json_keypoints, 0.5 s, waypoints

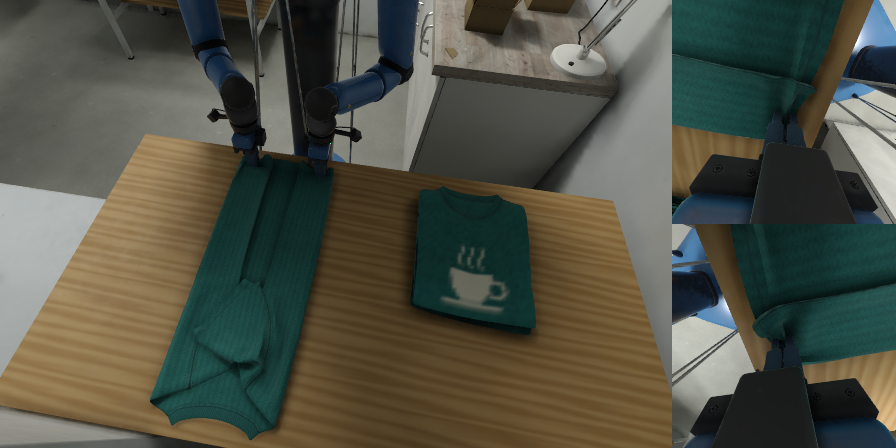R 273 -78 18, 4 0 -100, 100 4 4, 6. L 265 115 18, 3 -1 -100, -100 -4 -3, 8. Base. Camera 875 251 787, -50 -7 -86, -19 98 3
{"right": {"points": [268.4, -78.3, 137.9, 259.9, -78.3, 17.5, 285.8, -77.3, 18.5]}, "left": {"points": [260.9, 115.3, 138.2, 250.6, 114.1, 17.8, 279.1, 115.3, 18.7]}, "base": [0.0, 0.0, 0.000]}

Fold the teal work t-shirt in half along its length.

{"right": {"points": [269.3, -78.2, 186.6, 260.4, -78.3, 66.2, 287.5, -77.2, 67.2]}, "left": {"points": [261.2, 115.9, 186.5, 252.0, 115.0, 66.1, 278.7, 116.0, 67.0]}}
